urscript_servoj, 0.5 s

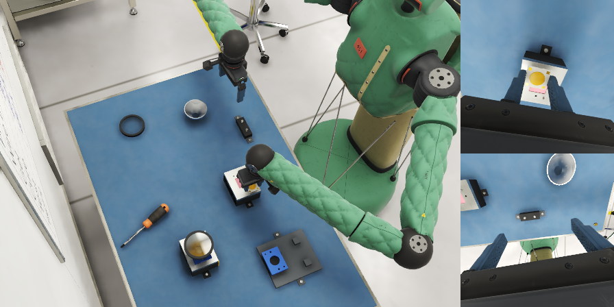R joints 88 43 -71 121 -83 105 -101, 630 -121 248, 0 0 -100, 0 -100 0, 110. L joints 80 48 -80 114 87 -91 -31, 706 173 99, -1 -8 -100, 100 -9 0, 38. Torso joints 579. Base. Camera 1253 829 1766, -28 -41 -87, -87 49 5
servoj([1.5327, 0.7490, -1.2464, 2.1125, -1.4462, 1.8407, -1.7662]) # right
rq_move(0) # right
servoj([1.4023, 0.8456, -1.3932, 1.9885, 1.5260, -1.5890, -0.5338]) # left
rq_move(168) # left
set_torso([0.579])
set_base([0.000, 0.000, 0.0000])

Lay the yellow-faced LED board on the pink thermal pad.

servoj([1.5314, 0.7503, -1.2466, 2.1154, -1.4474, 1.8392, -1.7650]) # right
servoj([1.4034, 0.7401, -1.4476, 1.9523, 1.4490, -1.6200, -0.4645]) # left
rq_move(173) # left
set_torso([0.580])
set_base([0.000, 0.000, 0.0009])
